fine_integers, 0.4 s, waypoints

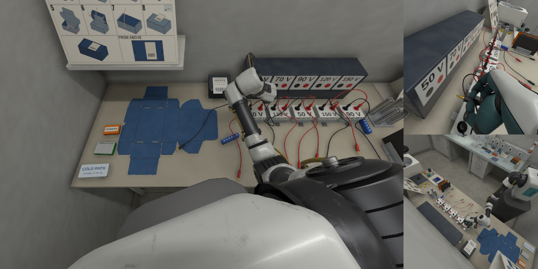R 463 -453 137, 38 -12 -92, -29 -96 0, 0, tips 18 38 106, 19 57 109, 6 45 63, -10 43 56, -22 42 50. Base. Head -20 60. Camera 55 -26 714, 46 -17 -87, -34 -94 0
46257,-45323,13725,29850,-4485,6120,0,1764,3753,10602,1855,5657,10852,631,4528,6266,-1036,4325,5554,-2202,4175,5038,0,0,0,-3501,10507

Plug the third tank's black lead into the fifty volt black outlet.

46845,-45348,12528,29765,-5267,5768,0,1957,5125,9717,2162,4030,9760,631,4628,6066,-1036,4425,5354,-2177,4258,5012,13,29,0,-3460,10480
